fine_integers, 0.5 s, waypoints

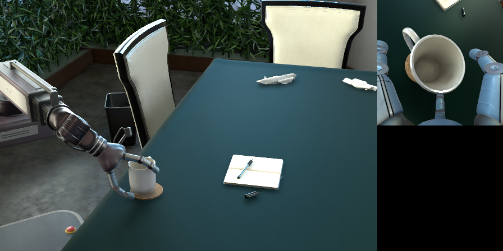R 271 -605 61, 65 -36 -67, -43 -90 6, 138, tips 0 -104 134, 61 36 147, -50 29 147. Camera -290 -1947 905, 43 80 -42, 88 -48 -1
27079,-60499,6054,26129,-5524,11457,13848,0,-10355,13422,6106,3562,14665,-4976,2878,14673

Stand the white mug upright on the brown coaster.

23362,-59371,6723,25754,-5425,12008,13803,0,-10260,13487,6093,3578,14718,-4980,2867,14667
